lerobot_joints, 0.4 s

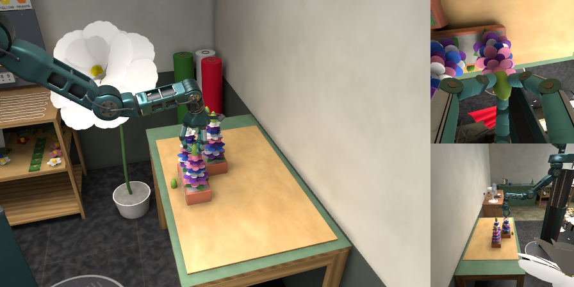R joints 28 41 56 22 -79 129, 554 -228 994, -19 -7 -98, -90 -38 21, 21, tips 0 -18 151, 15 9 151, -18 10 152. Torso joints 842. Base. Camera -191 -1028 1731, 61 57 -55, 68 -73 -1
{"j1.pos": 27.6, "j2.pos": 40.5, "j3.pos": 56.0, "j4.pos": 21.8, "j5.pos": -78.8, "j6.pos": 129.0, "grip.pos": 14, "thumb_x.pos": 0.0, "thumb_y.pos": -18.4, "thumb_z.pos": 151.5, "index_x.pos": 15.0, "index_y.pos": 8.6, "index_z.pos": 151.2, "middle_x.pos": -17.8, "middle_y.pos": 10.3, "middle_z.pos": 152.2, "t1.pos": 842.2, "forward.pos": 0.0, "left.pos": 0.0, "turn_left.pos": 0.0}

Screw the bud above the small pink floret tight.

{"j1.pos": 26.0, "j2.pos": 38.3, "j3.pos": 60.0, "j4.pos": 5.5, "j5.pos": -70.7, "j6.pos": 167.7, "grip.pos": 4, "thumb_x.pos": 0.0, "thumb_y.pos": -5.1, "thumb_z.pos": 145.5, "index_x.pos": 0.9, "index_y.pos": 0.6, "index_z.pos": 143.5, "middle_x.pos": 0.2, "middle_y.pos": -1.7, "middle_z.pos": 141.2, "t1.pos": 842.1, "forward.pos": 0.2, "left.pos": 0.0, "turn_left.pos": 0.0}
